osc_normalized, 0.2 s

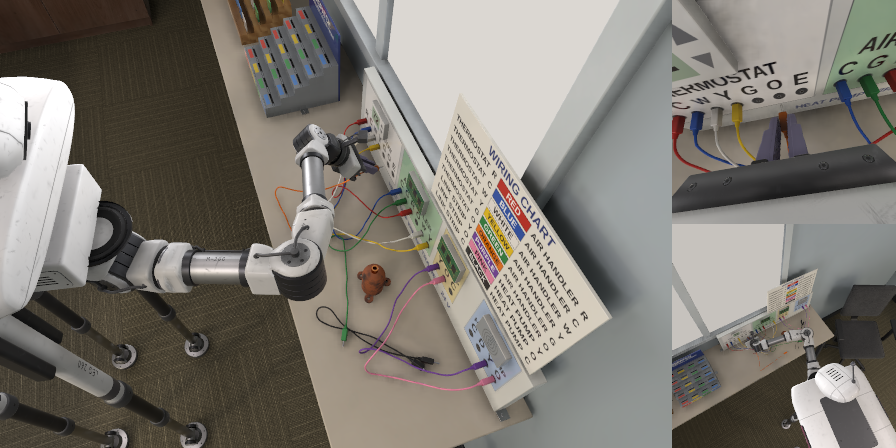R 796 300 876, 70 14 -70, 21 -98 0, 11. Base. Camera 609 -462 1850, 6 52 -85, 99 -12 0

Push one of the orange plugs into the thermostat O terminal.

[0.009, 0.003, -0.001, 0.000, 0.000, 0.000, 1.00, 0.000, 0.000, 0.000]
